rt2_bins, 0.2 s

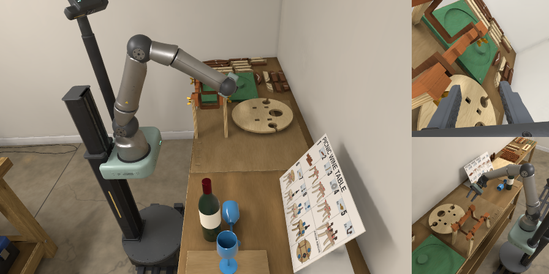R 518 214 308, 6 90 -43, 52 34 78, 47. Base. Camera 501 -976 929, -8 78 -62, 100 4 -8

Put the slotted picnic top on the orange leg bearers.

0 153 128 126 92 77 158 146 128 128 128
